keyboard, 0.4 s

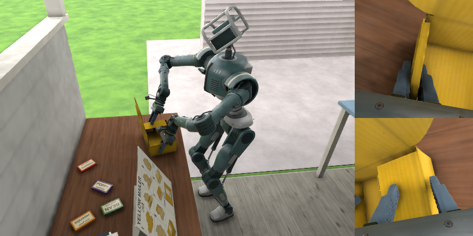R -172 970 1411, -41 81 -42, -28 32 90, 50. L -107 1025 1197, -47 86 -21, -30 7 95, 11. Base. Camera 1839, 0 56 83, 100 0 0

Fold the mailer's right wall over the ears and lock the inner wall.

R> d1 r1 L> d1 f23 s1 k2
